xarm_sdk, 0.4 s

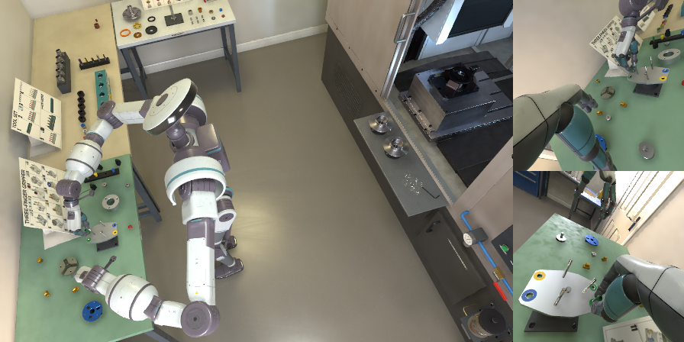R 618 9 100, 0 1 -100, 35 94 0, 0, tips 22 44 153, 24 72 155, 9 56 79. L 542 328 195, 1 0 -100, -82 57 -1, 119, tips 21 14 152, 30 -130 154, 6 -130 154. Base. Camera -76 993 1805, -11 -52 -84, -96 28 -5
right.set_servo_cartesian([617.9, 9.2, 100.4, 179.8, -0.3, 159.4])
right.set_gripper_position(0)
right.move_thumb(21.8, 44.0, 153.0)
right.move_index(24.3, 72.5, 154.9)
right.move_middle(8.7, 55.8, 78.9)
left.set_servo_cartesian([541.6, 328.2, 195.0, -179.7, 0.3, -124.4])
left.set_gripper_position(850)
left.move_thumb(21.4, 13.6, 151.9)
left.move_index(29.9, -129.6, 153.6)
left.move_middle(5.8, -130.1, 154.5)
base.move(0.0, 0.0, 0.0)

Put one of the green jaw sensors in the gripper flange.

right.set_servo_cartesian([618.7, 9.2, 94.2, 179.7, -0.3, 159.4])
right.set_gripper_position(4)
right.move_thumb(23.1, 50.7, 151.2)
right.move_index(25.3, 65.7, 153.0)
right.move_middle(8.7, 55.9, 79.0)
left.set_servo_cartesian([542.0, 328.1, 195.3, -179.7, 0.3, -124.4])
base.move(0.0, 0.1, 0.0)
